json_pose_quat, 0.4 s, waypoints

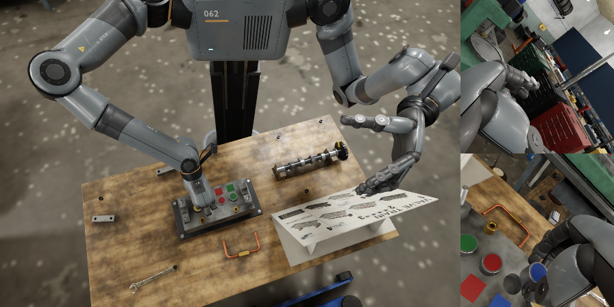R 474 -104 937, 2 -1 -100, 93 37 1, 22, tips 17 28 123, 25 67 125, 6 67 125, -13 42 57. L 523 192 1410, 14 -99 -4, -99 -14 8, 96, tips 17 13 122, 29 -106 123, 6 -107 125, -18 -107 121. Base. Camera 720 -25 1819, -43 0 -90, 1 100 0
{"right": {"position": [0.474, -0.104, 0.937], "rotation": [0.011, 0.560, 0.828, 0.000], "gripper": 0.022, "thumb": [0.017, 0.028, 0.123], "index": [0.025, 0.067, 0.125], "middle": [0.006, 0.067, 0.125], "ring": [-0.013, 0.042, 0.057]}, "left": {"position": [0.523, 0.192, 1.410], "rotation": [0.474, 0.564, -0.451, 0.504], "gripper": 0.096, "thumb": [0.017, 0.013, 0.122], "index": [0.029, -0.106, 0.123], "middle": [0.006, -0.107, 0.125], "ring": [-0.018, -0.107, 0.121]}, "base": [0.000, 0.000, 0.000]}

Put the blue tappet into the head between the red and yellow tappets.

{"right": {"position": [0.472, -0.097, 0.913], "rotation": [0.011, 0.556, 0.831, 0.001], "gripper": 0.008, "thumb": [0.018, 0.040, 0.120], "index": [0.025, 0.061, 0.123], "middle": [0.006, 0.061, 0.123]}, "left": {"position": [0.522, 0.192, 1.411]}}
